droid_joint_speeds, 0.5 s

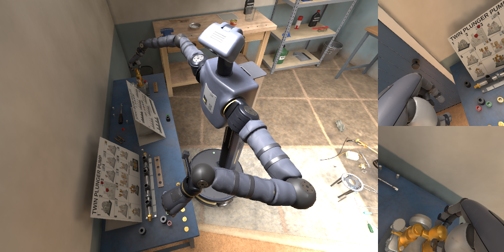R joints 76 94 -91 58 118 -44 -29, 404 -764 1015, 0 2 -100, 96 -29 0, 21, tips 15 29 124, 23 65 125, 5 65 125, -10 43 56, -22 42 51. L joints 118 92 -103 122 78 -71 32, 451 400 1152, 0 0 -100, -100 0 0, 11, tips 15 -28 125, 15 -65 126, 6 -43 74, -10 -40 66, -21 -39 60. Torso joints 774. Base. Camera 453 619 1860, -21 -60 -77, -93 37 -4

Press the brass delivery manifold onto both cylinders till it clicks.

[-0.04, -0.02, -0.05, -0.02, 0.09, 0.06, -0.05, 0.94, 0.000, 0.000, 0.000, 0.000, 0.000, 0.000, 0.000, 0.000, 0.000, 0.000, 0.000, 0.000, 0.000, 0.000, 0.000, 0.00, 0.00, 0.00, 0.00, 0.00, 0.00, 0.00, 0.89, 0.000, 0.000, 0.000, 0.000, 0.000, 0.000, 0.000, 0.000, 0.000, 0.000, 0.000, 0.000, 0.000, 0.000, 0.000, 0.000, 0.000, 0.000, 0.000]
